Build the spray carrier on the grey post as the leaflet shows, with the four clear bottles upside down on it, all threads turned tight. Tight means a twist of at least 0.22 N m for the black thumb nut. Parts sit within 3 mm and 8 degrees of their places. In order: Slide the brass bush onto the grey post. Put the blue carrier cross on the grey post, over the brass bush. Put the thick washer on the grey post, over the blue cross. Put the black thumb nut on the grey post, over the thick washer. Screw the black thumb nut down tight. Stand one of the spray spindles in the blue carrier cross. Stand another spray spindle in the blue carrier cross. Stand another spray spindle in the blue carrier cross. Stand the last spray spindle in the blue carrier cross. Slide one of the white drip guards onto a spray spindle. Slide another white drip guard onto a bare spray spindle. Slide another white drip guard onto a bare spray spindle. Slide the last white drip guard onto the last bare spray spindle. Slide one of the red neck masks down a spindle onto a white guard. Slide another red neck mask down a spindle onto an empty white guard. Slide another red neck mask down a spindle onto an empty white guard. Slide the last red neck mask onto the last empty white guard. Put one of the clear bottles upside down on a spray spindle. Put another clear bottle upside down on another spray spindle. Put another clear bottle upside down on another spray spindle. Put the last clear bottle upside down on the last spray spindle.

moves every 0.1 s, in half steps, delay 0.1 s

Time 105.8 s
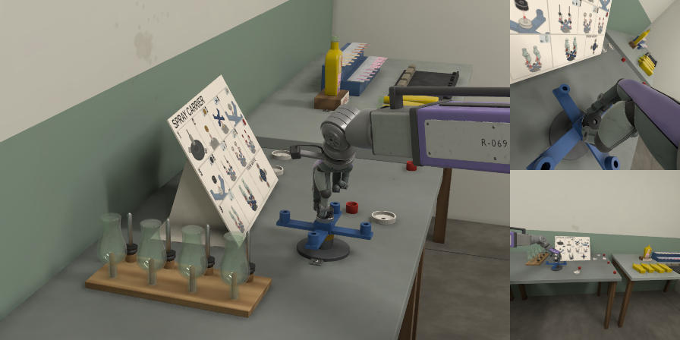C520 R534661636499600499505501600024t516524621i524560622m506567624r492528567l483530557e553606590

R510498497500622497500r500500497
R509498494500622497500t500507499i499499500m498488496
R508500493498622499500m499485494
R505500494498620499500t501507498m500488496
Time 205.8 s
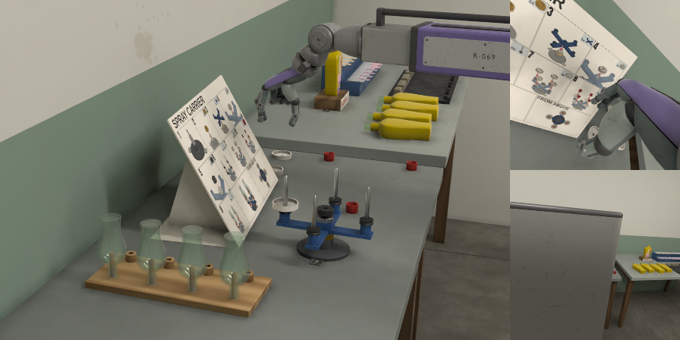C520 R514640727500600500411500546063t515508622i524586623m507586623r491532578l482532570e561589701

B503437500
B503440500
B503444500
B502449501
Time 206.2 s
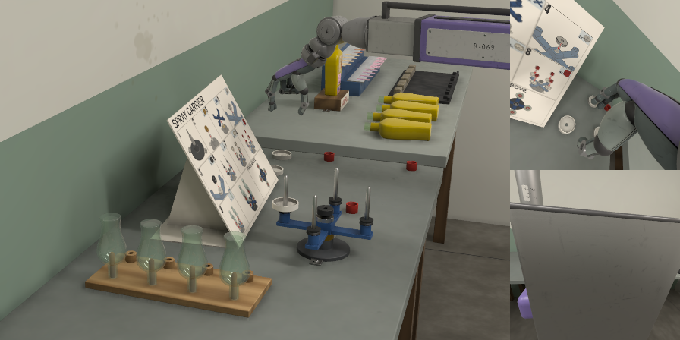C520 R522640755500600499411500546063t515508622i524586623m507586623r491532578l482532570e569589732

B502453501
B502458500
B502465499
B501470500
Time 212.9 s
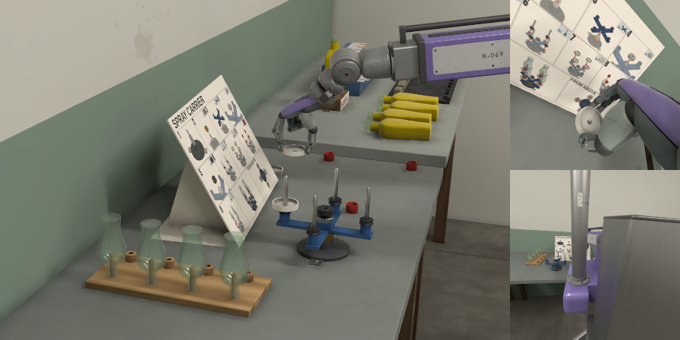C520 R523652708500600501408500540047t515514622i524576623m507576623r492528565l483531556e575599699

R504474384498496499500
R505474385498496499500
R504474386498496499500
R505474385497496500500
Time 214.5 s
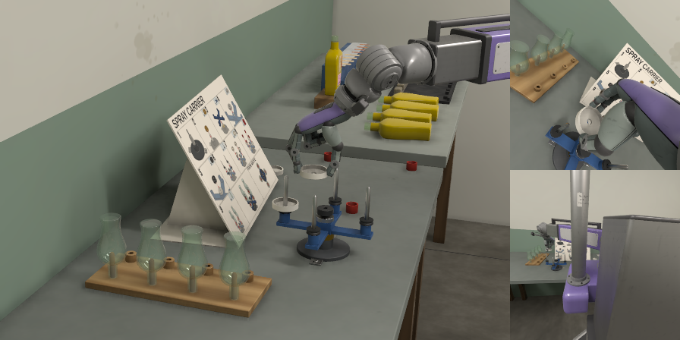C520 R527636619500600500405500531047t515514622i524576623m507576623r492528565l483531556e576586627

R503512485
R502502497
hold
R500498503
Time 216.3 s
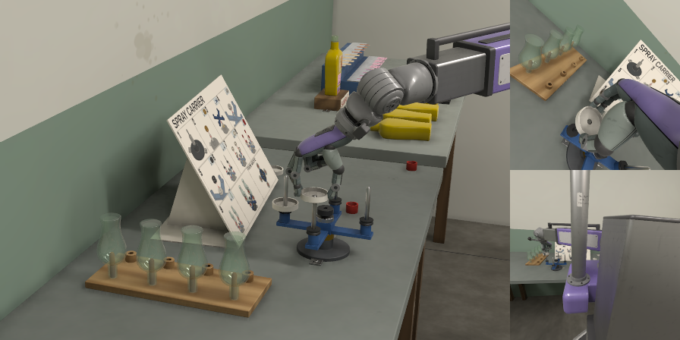C520 R527645616500600500405500530047t515514622i524576623m507576623r492528565l483531556e576593625

R502540501
R502544501
R502544501
R502540501
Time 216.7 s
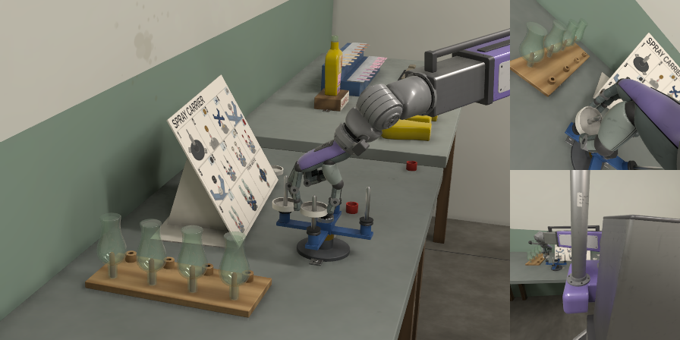C520 R527653616500600501405500530047t515514622i524576623m507576623r492528565l483531556e576600625

R502534501t500513498i500493499m500493498
R500522503t500504500i500498500m500498500r500500499
R502512504t500499500i500501500m500501500r500500499
Rr499500500
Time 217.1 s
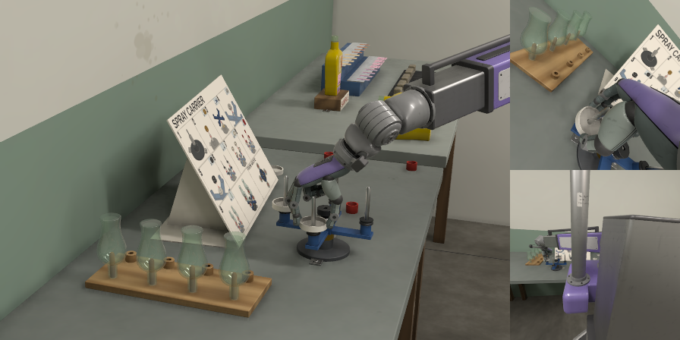C520 R527660615500600500405500530048t515514622i524576623m507577623r492528565l483531556e576605625

Ri500501500m500501500r499500500
R500498500t500499500i500501500m500501500r500500499
Rt500497500i500503500m500503500r500500499
Rt500493500i499508500m500508500r500500503l500500504
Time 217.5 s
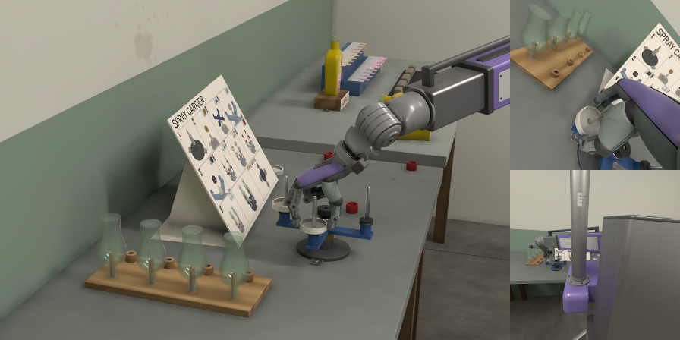C520 R527660616500600500405500530051t515513622i524578623m507578623r491528565l483531556e576606625

Ri500509500m500508500r500501506l500500509
Rt500497500i500506500r500501505l500500507
R502490501t500501500r500503506l500501509
R502478501r500502505
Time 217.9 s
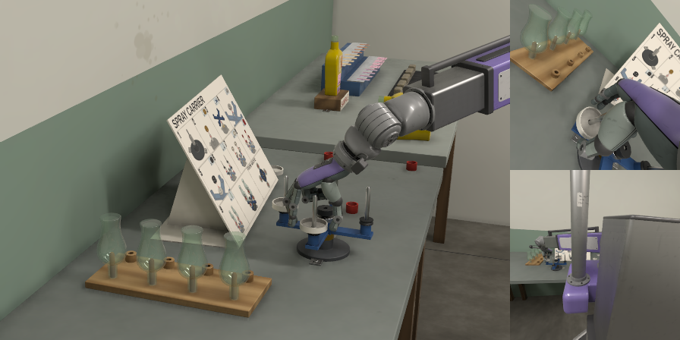C520 R527660616500600500405500530065t515506622i524586623m507586623r492529571l482530562e576606625

R502458501r500502506l500501505
R500442503r500501503l500502504
R502422504t500501500r500500502l500501502
R501408508l500501502
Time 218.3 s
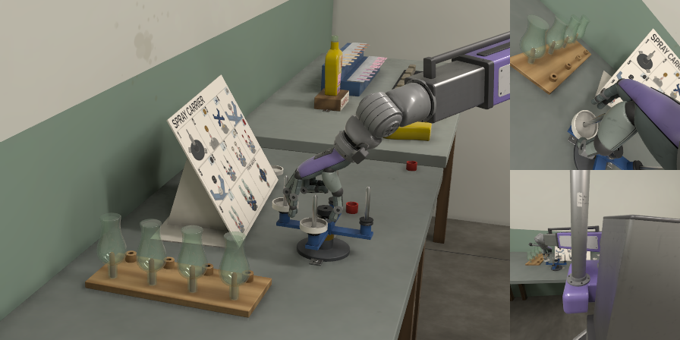C520 R527652616500600500405500530064t515508622i524587623m507587623r492532577l482532569e576597625

R498416536
R494438572
R492466606l500500501
R492484618
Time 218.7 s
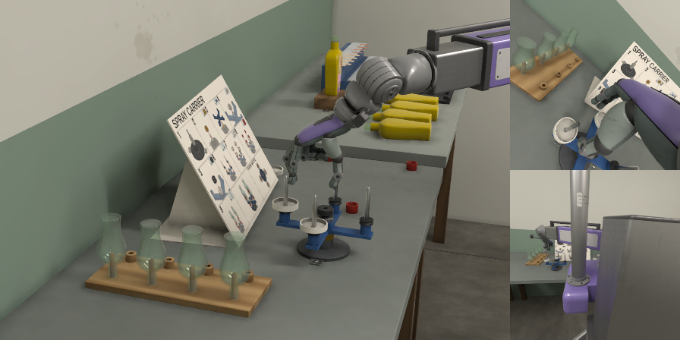C520 R526638624500600500405500530063t515508622i524587623m507587623r492531578l482532570e576587635

R490496622
R490498622
R490500622
R492498623
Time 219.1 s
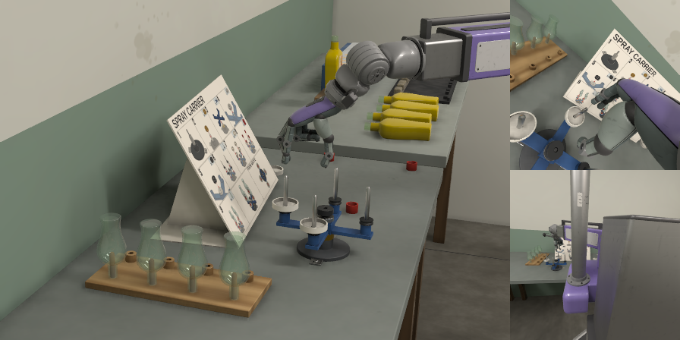C520 R524637644500600500405500530063t515509622i524587623m507587623r492531578l482532570e575586650

R492498623
R492498623
R490498622
R490498622
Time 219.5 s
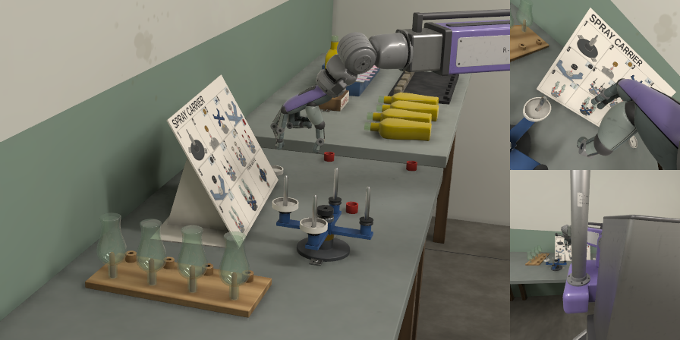C520 R522637670500600500405500530063t515509622i524587623m507587623r492531578l482532570e574586674

R491498620
R491500620
R491502620
R490504622
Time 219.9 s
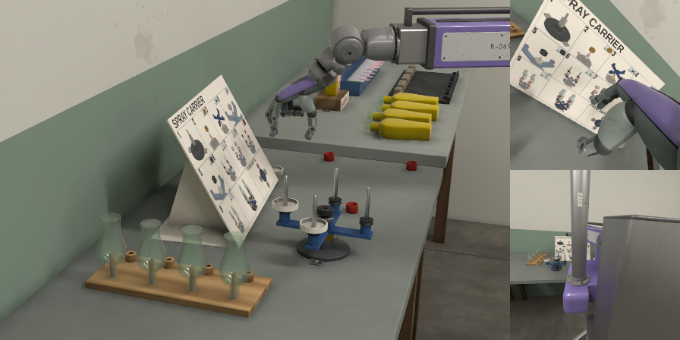C520 R520637690500600500405500530063t515509622i524587623m507587623r492531578l482532570e572587688

R491506620
R493510621
R493518621
R492524618
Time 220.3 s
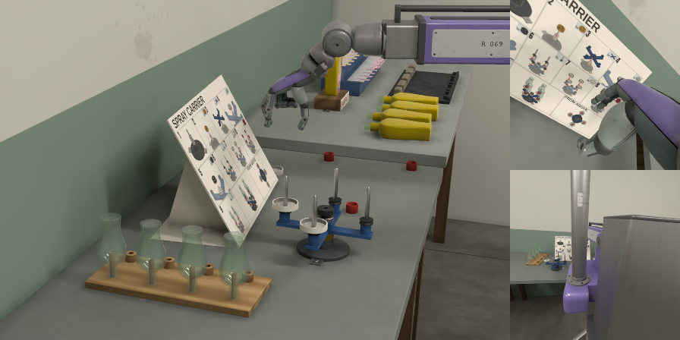C520 R517639714500600500405500530063t515509622i524587623m507587623r492531578l482532570e570588706

R492532616
R492540613
R493554604
R495570595
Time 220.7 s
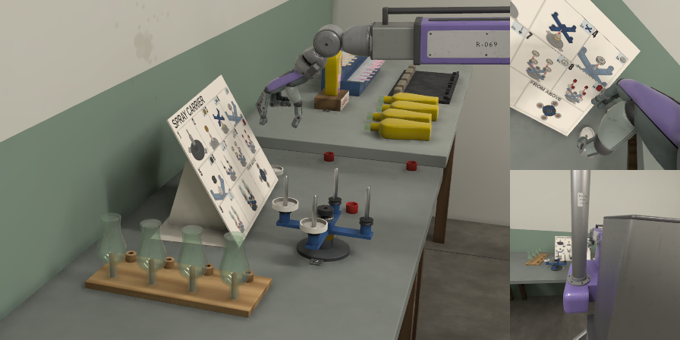C520 R515645736500600500405500530063t515509622i524587623m507587623r492531578l482532570e567593725

R494580575
R497586555
R498580533
R501570518
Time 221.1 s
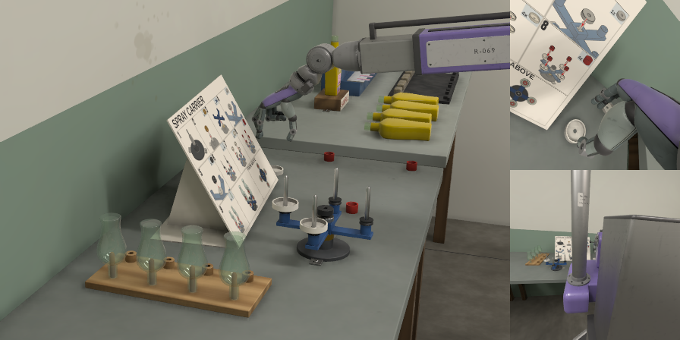C520 R513660751500600500405500530063t515509622i524587623m507587623r492531578l482532570e564605738

R501544508
hold
R502502501
hold
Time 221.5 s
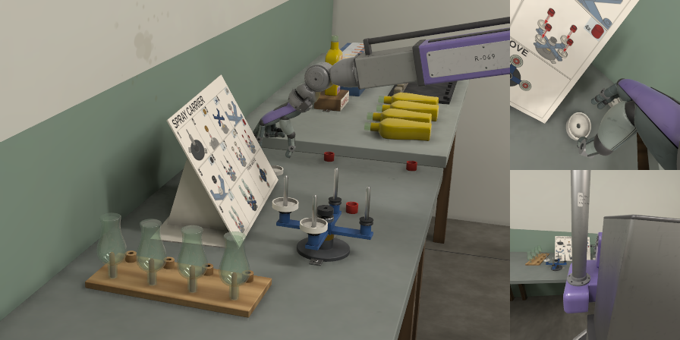C520 R513670754500600500405500530063t515509622i524587623m507587623r492531578l482532570e563614740

hold
hold
hold
R502496497
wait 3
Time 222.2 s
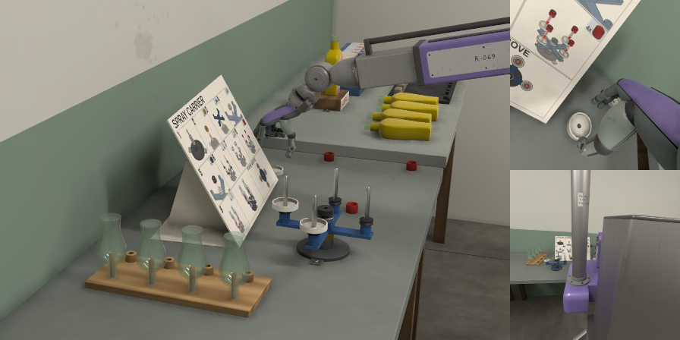C520 R513670753500600500405500530063t515509622i524587623m507587623r492531578l482532570e564614739

R500522503
R499544504
R499552504
R500544500t500502500m500498500
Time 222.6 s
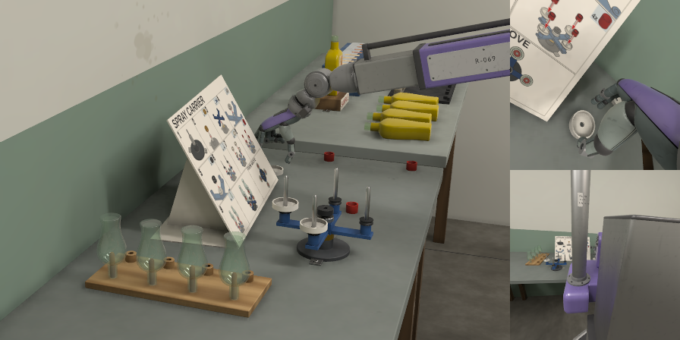C520 R513675754500600500405500530063t515509622i524587623m507587623r492531578l482532570e563617740

R500530500t500505500i500497500m500495500
R503520500
R502508501i500497500m500495500
Ri500497500m500494500
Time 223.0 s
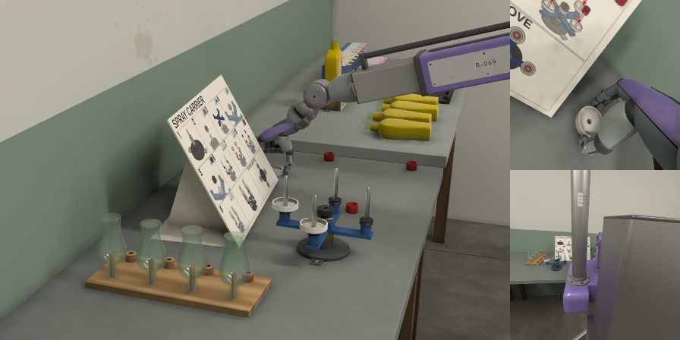C520 R513681754500600500405500530056t515513622i524584623m507583623r492531578l482532570e563623740

Rt500501500i500497500m500494500
Rt500502500m500494500
Rt500498500i500497500m500499500
hold
Ri500497500
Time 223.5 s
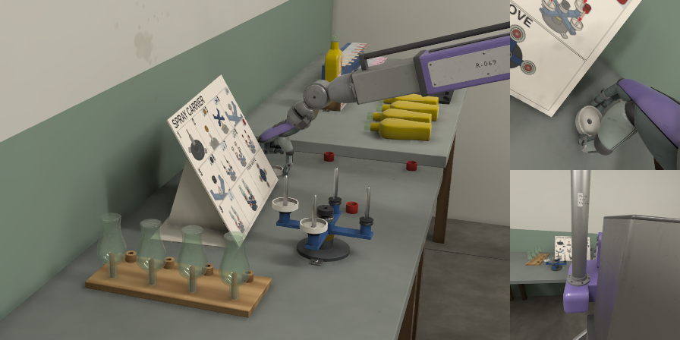C520 R513681754500600500405500530052t515512622i524580623m507578624r492531578l482532570e563623740

Ri500497500
Ri500497500
Ri500495500
Ri500493500
Rt500502500i500498500m500498500
Rt500509499i499497500m500495499r500500499l501500500
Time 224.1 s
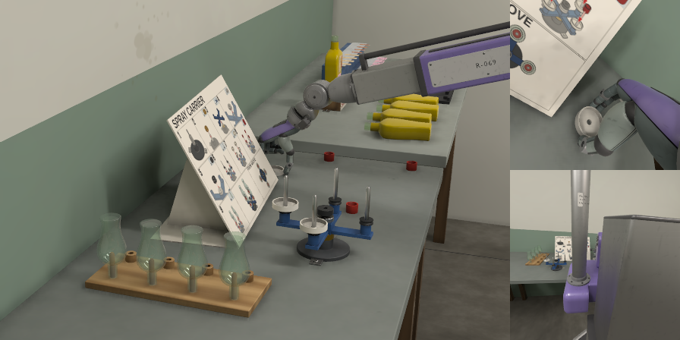C520 R513681754500600500405500530051t515511622i524575623m507578623r492531578l482532570e563623740

Rt501516498i499495499m500493498r500499496l501499497
Rt501518497i499491499m499492498l502499496
Ri499490499r500499496
Rt501518497i499488499m500490498r500499496l502500496
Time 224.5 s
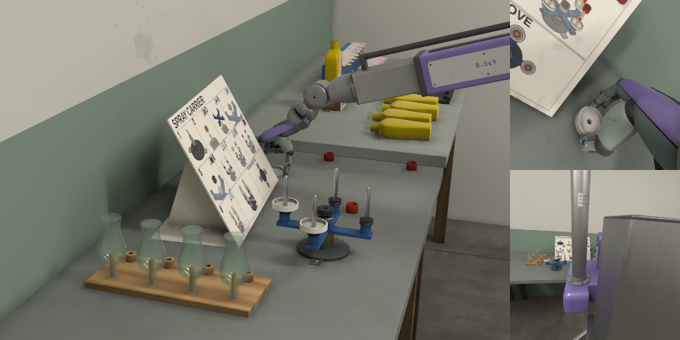C520 R513681754500600500405500530047t515513622i524575623m506576623r492531576l482531568e563623740

Ri499488498r500499496l501499496
Rm500491498r500499496
Rr500499496l501499496
R503496500r500499496l501500496
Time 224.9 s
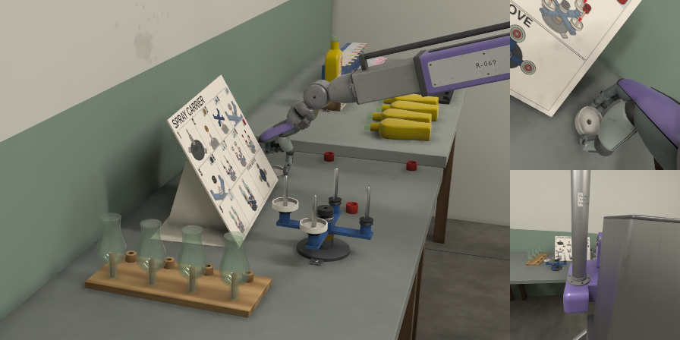C520 R513681754500600500405500530046t515513622i524574623m506575623r492529572l483530563e563623740

R503488500
R503476500r500499496
R501458498r500499496l500501498
R502442494500502500500
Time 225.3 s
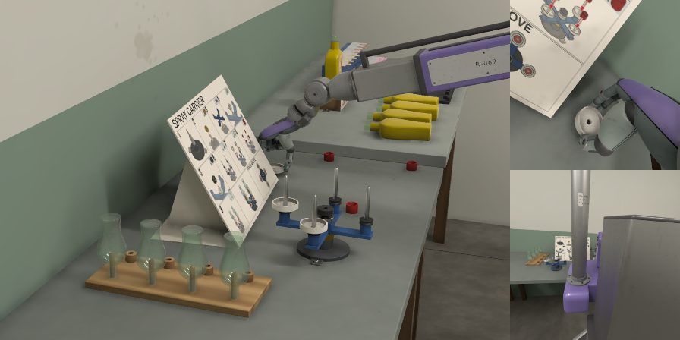C520 R513678754500600500405500530046t515513622i524574623m506575623r492528568l484530559e563622740

R506424485
R509408474500504500500r500501497
R515404456498508499500
R519408437498510499500
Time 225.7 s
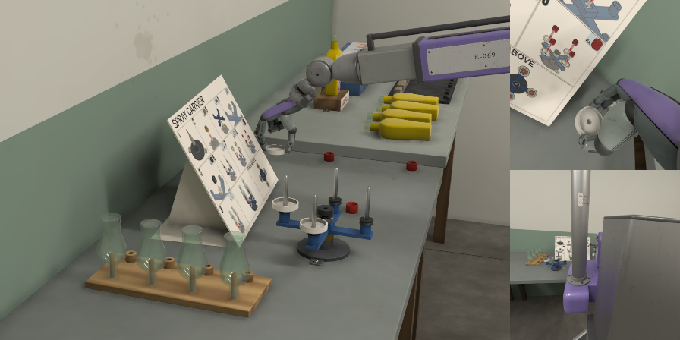C520 R514664750500600500405500532046t515513622i524574623m506575623r492528565l483531557e564610737

R522420419500512500500
R525432409500514500500
R526446400499516502500
R528458394499516502500
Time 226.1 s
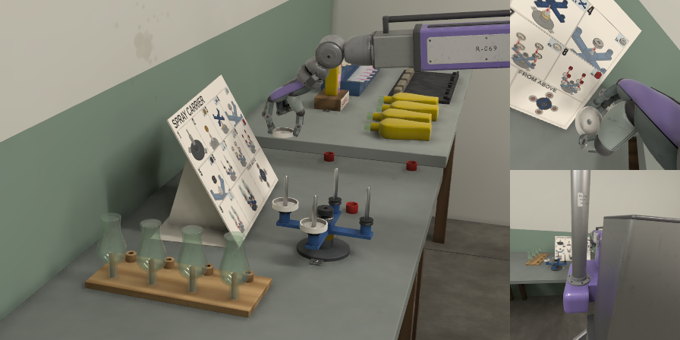C520 R518649734500600500409500540046t515513622i524574623m506575623r492529565l483531557e569597723

R530470391500516500500
R533476388498516499500
R531482386498516499500
R531486386498518499500
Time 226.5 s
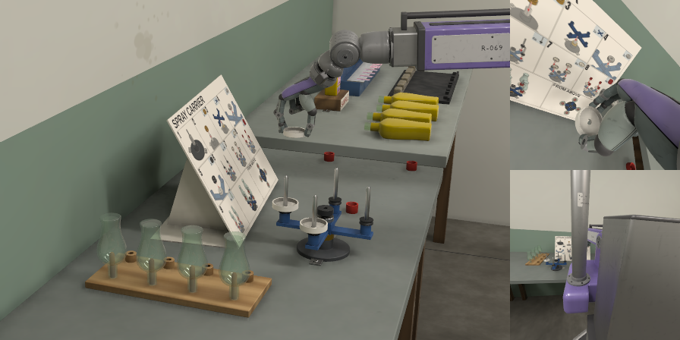C520 R524643713500600500414500550046t515513622i524574623m506575623r492529565l483531557e574592703

R531488386500518500500
R533488388500516500500
R533488388498516499500
R534490389498516499500
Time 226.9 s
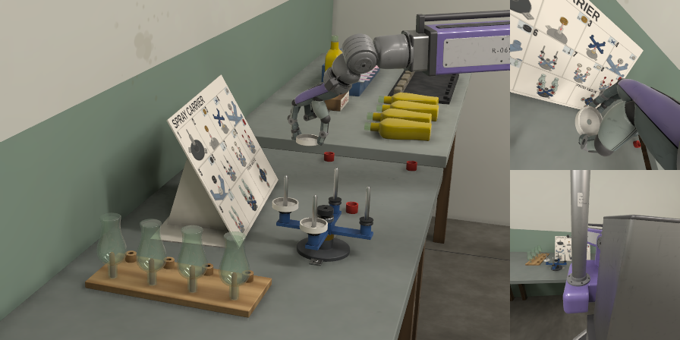C520 R530641691500600501420499560046t515513622i524574623m506575623r492529565l483531557e579590683

R534490389498518499500
R536490390498516499500t503518496r499500498
R533488400498516499500
R532490412498514499500
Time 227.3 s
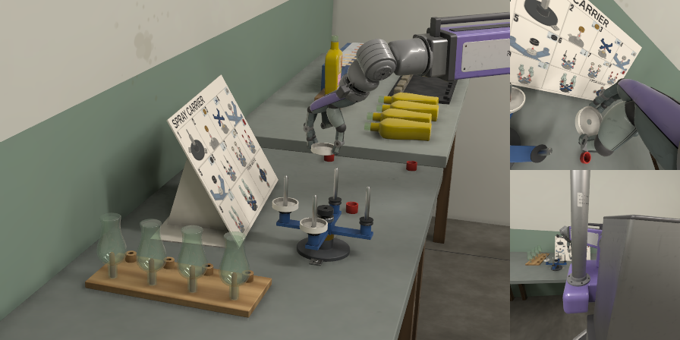C520 R537639670500600501427499569046t515513622i524575623m506575623r492529564l483531557e583588664

R528492428498512499500
R521494444498508499500
R512496469t500518497
hold
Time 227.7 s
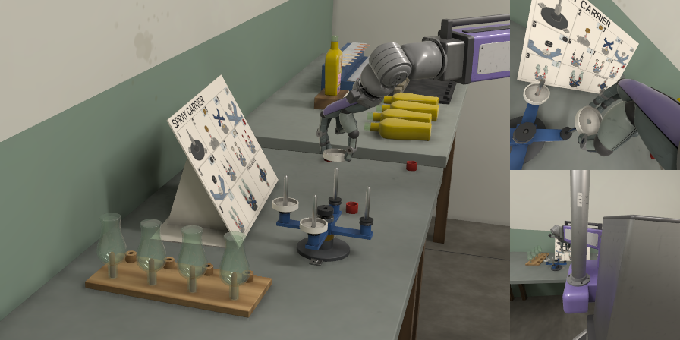C520 R542638656500600501433499574046t516514622i524575623m506575623r492528564l483531557e586587651

hold
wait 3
R500500503
hold
hold
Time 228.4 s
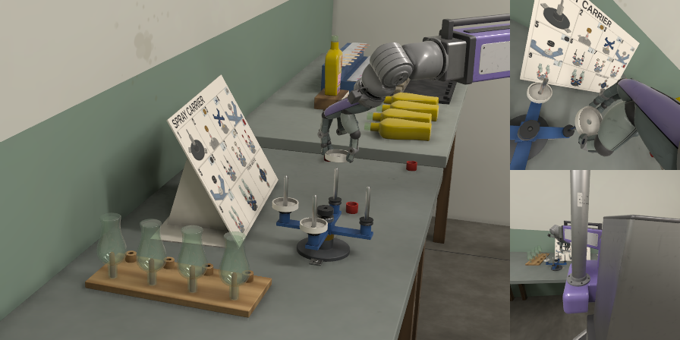C520 R542638656500600500433500574046t515513622i524575623m506575623r492528564l483531557e586587649

hold
R500516503
R498532503
R498536503
R500528503
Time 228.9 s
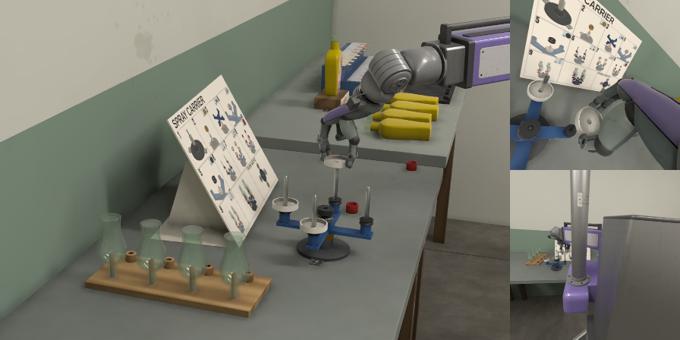C520 R542642656500600500433500574046t515513622i524575623m506575623r492528564l483531557e586590649

R502524501
R502528501
R502534501
R502542501
